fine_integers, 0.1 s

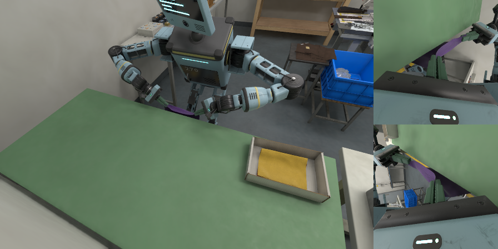R 409 -101 38, 0 80 -60, 42 -55 -73, 2. L 412 107 39, 0 -80 -60, -40 -55 73, 2. Base. Camera 1100 394 751, -60 -31 -73, -41 91 -5
40903,-10109,3794,-21747,-4711,-2419,179,41191,10670,3857,21805,-4517,2315,172,0,0,0

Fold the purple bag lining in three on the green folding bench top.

44290,-10073,3458,-22535,-2977,-1394,0,44591,10610,3512,22597,-2879,1351,0,21,2,0
